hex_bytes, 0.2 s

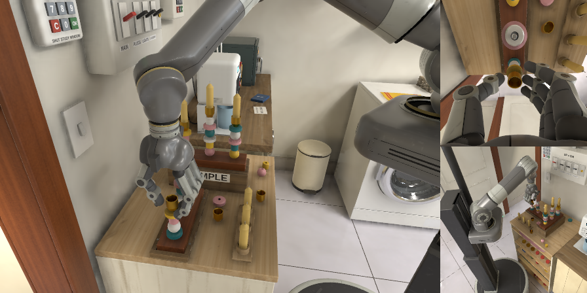R -107 423 501, 0 100 0, 98 0 -22, 36, tips 0 -31 175, 30 29 178, 0 28 178, -30 28 178. Base. Camera 564, 1 48 87, 100 -2 0

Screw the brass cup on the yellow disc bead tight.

800800800800800800CFD80082A8088007C18008007CC80E8007BF801800800800
